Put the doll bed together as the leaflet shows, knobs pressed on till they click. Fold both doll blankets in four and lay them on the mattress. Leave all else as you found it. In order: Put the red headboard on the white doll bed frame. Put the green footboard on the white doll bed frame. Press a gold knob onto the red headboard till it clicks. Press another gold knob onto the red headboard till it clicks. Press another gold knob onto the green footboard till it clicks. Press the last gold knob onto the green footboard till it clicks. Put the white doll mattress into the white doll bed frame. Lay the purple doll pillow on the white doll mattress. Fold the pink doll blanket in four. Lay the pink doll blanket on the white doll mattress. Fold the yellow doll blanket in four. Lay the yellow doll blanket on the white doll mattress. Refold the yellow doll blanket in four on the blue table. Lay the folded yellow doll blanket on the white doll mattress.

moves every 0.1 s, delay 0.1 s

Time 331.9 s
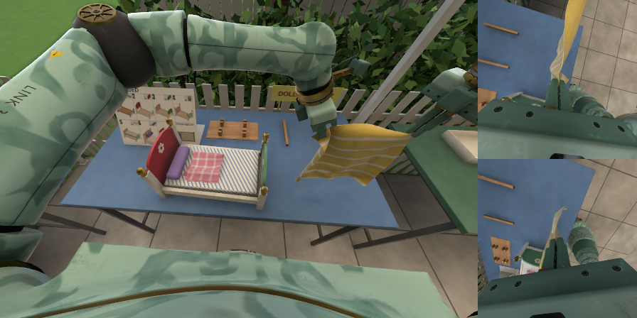C555 R610574317492600503538506408002e637529248 L558579321547588499497501400002e460525308 E504554

R508517496496530505500 L492495501500502506500
R508516496496528505500 L493495501500502505500
R506510497497517503500 L495497500500501504500
R503504498499506500500 L496498501
hold
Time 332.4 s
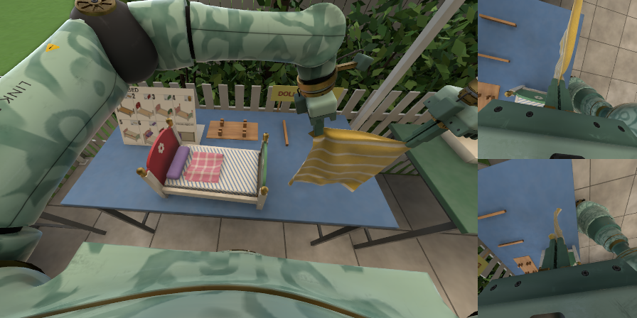C555 R612582315484599501494500400002e638532245 L555577321539592497494500400002e462523307 E504554

hold
hold
hold
hold
hold
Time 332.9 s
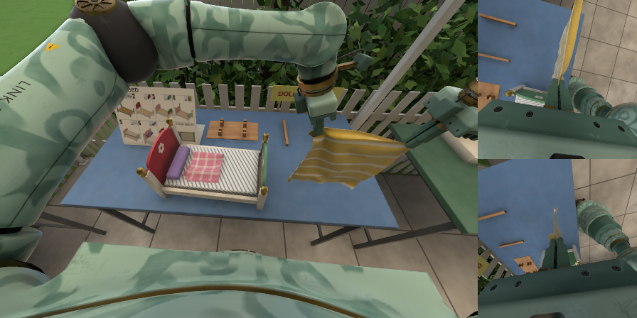C555 R612582315484599502494501400002e639532245 L555577321539592497494500400002e463523307 E504554

hold
hold
hold
hold
hold
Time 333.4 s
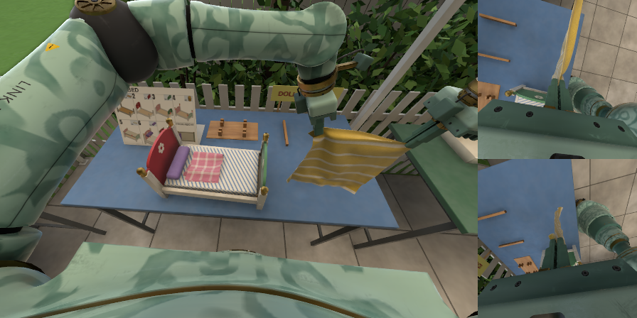C555 R612582315484599502494501400002e639532245 L555577321539592497494500400002e463523307 E504554

L496499500
R501500500 L494499500 B501499498
R498500500 L492499500500499500500 B502498496
R497500500500498498500 L491500500e491494501 B503498495
R495500501 L489500499500498500500 B505497493
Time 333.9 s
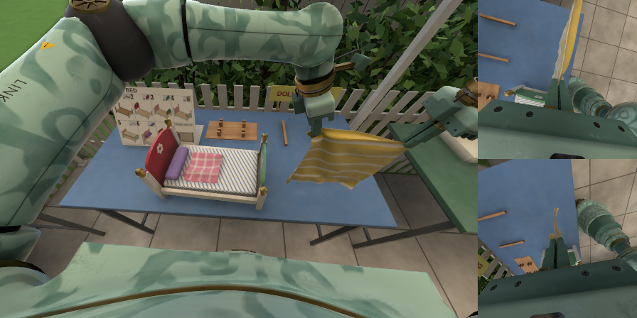C555 R611582315484599502494501400002e638532245 L553577321539592497495499400002e461522307 E504554

R492500501500498499500 L486499499 B506496491
R490500501499497499500 L485499498500498501500 B507496490
R489500501500496498500 L483499497500497501500 B508495488
R487500501500496498500 L481499496500497500500 B509494486
R486500501500496499500 L480499496500497500500 B509494485
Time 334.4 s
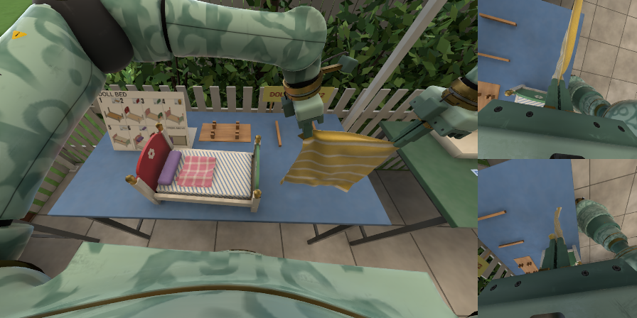C555 R605582316484599501498500400002e638531248 L548577320539592499498500400002e455520308 E504554

R484500501500496499500 L478499496500496501500 B510493484
R482499501500496498500 L477499494500496501500 B511492482
R482499501500496498500 L477499493500496501500 B512492481
R481500501500496499500 L475499493500496500500 B513492481
R479500500501495499500 L474500492500496500500 B513492480
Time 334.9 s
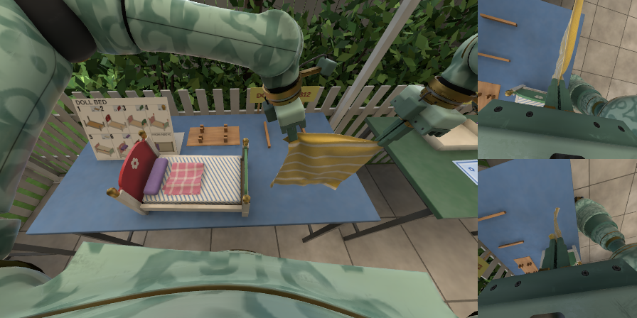C555 R594582317484599499504500400002e635530253 L536577316539592502506500400002e443516307 E504554

R478500500501495498500 L473500492500496501500 B513491479
R478500499500495498500 L473499490500496501500 B514491479
R478500499500495499500 L474499489499496500500 B514491479
R477500500500495499500 L474499490499496500500 B514490478
R477499499500495499500 L473499489500496501500e478490492 B514490478
